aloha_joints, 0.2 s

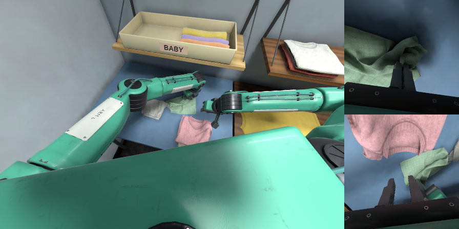R joints 69 71 -100 139 38 -63 99, 426 -265 130, 42 12 -90, 26 93 25, 28. L joints 72 -23 -107 42 73 -69 -89, 611 -232 30, 21 4 -98, 32 -95 3, 2. Torso joints 672. Base. Camera 121 -16 686, 49 -9 -87, -18 -98 0
[1.257, -0.394, -1.861, 0.732, 1.266, -1.208, -1.552, 0.02, 1.201, 1.239, -1.742, 2.428, 0.662, -1.105, 1.725, 0.25, 0.672, 0.000, 0.000, 0.000]

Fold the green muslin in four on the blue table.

[1.259, -0.389, -1.861, 0.743, 1.265, -1.210, -1.546, 0.03, 1.201, 1.239, -1.742, 2.428, 0.662, -1.105, 1.725, 0.25, 0.672, 0.000, 0.000, 0.000]
